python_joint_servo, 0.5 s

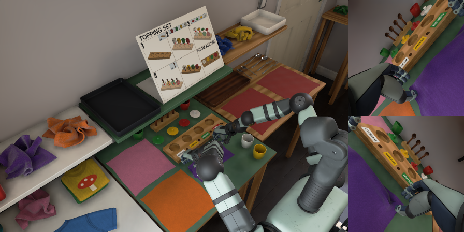R joints 125 33 37 101 37 11 -26, 579 -223 35, 0 0 -100, 100 -1 0, 26, tips 13 20 105, 18 59 106, 3 59 105, -11 59 102. L joints 120 -7 45 85 45 3 3, 576 -14 35, -1 0 -100, -100 0 1, 31, tips 12 -18 104, 18 -61 105, 3 -61 105, -11 -62 102. Torso joints 609. Base. Camera -8 626 1165, 54 -49 -69, -68 -73 -1
right.servo_j([2.176, 0.582, 0.652, 1.764, 0.647, 0.192, -0.458])
right.gripper.move(0.026)
right.move_thumb(0.013, 0.020, 0.105)
right.move_index(0.018, 0.059, 0.106)
right.move_middle(0.003, 0.059, 0.105)
right.move_ring(-0.011, 0.059, 0.102)
left.servo_j([2.101, -0.116, 0.785, 1.478, 0.791, 0.048, 0.047])
left.gripper.move(0.031)
left.move_thumb(0.012, -0.018, 0.104)
left.move_index(0.018, -0.061, 0.105)
left.move_middle(0.003, -0.061, 0.105)
left.move_ring(-0.011, -0.062, 0.102)
torso.move(0.609)
base.move(0.000, 0.000, 0.000)

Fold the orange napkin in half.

right.servo_j([2.259, 0.591, 0.663, 1.823, 0.701, 0.161, -0.422])
right.gripper.move(0.032)
right.move_thumb(0.013, 0.017, 0.105)
right.move_index(0.018, 0.062, 0.106)
right.move_middle(0.003, 0.062, 0.105)
right.move_ring(-0.011, 0.062, 0.102)
left.servo_j([2.179, -0.084, 0.816, 1.547, 0.818, 0.019, 0.064])
left.gripper.move(0.039)
left.move_thumb(0.013, -0.013, 0.104)
left.move_index(0.018, -0.065, 0.105)
left.move_middle(0.003, -0.066, 0.105)
left.move_ring(-0.011, -0.066, 0.102)
